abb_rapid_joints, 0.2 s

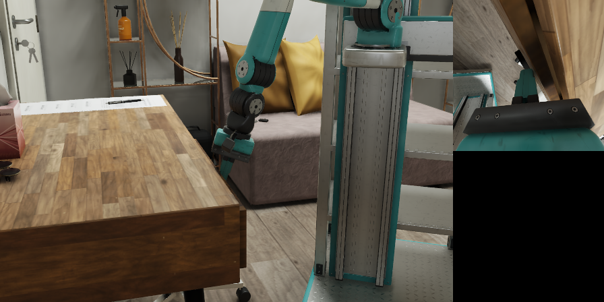R joints 36 70 96 7 -2 -55, 623 -428 718, 16 -27 -95, 28 -91 31, 0. Torso joints 698. Camera 1748 -45 1150, -91 -30 -30, -31 95 -1
MoveAbsJ [36.1,69.6,95.6,7.2,-2.5,-54.8], vmax, fine, tool0;
g_MoveTo 0.0;
Set_torso [698.2];

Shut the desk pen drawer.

MoveAbsJ [36.8,70.1,92.8,7.2,-1.6,-55.0], vmax, fine, tool0;
